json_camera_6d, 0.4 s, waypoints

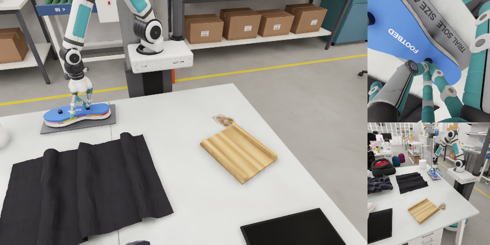R -475 -90 1112, -2 76 66, 100 -2 4, 0, tips 0 -7 146, 107 -35 135, 6 3 150, -7 5 148, -105 -34 136. Base. Camera 765, 2 -75 -66
{"arm": {"position": [-0.475, -0.090, 1.112], "rotation": [-0.041, -0.655, 0.754, 0.999, -0.015, 0.041], "gripper": 0.000, "thumb": [0.000, -0.007, 0.146], "index": [0.107, -0.035, 0.135], "middle": [0.006, 0.003, 0.150], "ring": [-0.007, 0.005, 0.148], "little": [-0.105, -0.034, 0.136]}, "base": [0.000, 0.000, 0.000]}

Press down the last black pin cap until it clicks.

{"arm": {"position": [-0.476, -0.092, 1.111], "rotation": [-0.041, -0.659, 0.751, 0.999, -0.015, 0.041], "gripper": 0.000, "thumb": [0.000, -0.001, 0.143], "index": [0.108, -0.035, 0.134], "middle": [-0.001, -0.002, 0.146], "ring": [0.000, 0.000, 0.144], "little": [-0.106, -0.034, 0.135]}, "base": [0.000, 0.000, 0.000]}
